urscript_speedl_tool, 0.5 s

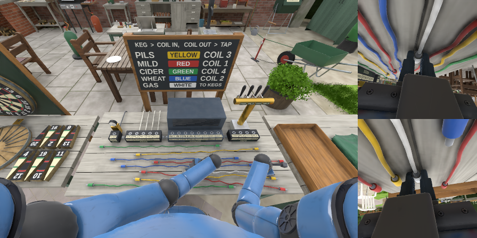R 587 857 268, 60 80 1, -1 0 100, 15. L 59 857 265, -60 80 0, 0 1 -100, 15. Base. Head 0 50. Camera 877, 0 77 64, 100 0 0

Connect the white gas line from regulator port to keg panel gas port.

speedl(in_tool([0.019, 0.013, -0.099, -0.02, 0.28, 0.24]), a=5) # right
rq_move(255) # right
speedl(in_tool([-0.068, -0.013, -0.034, 0.04, 0.38, -0.41]), a=5) # left
rq_move(254) # left
set_base([0.000, 0.000, 0.000])
set_head([0.00, 0.00])
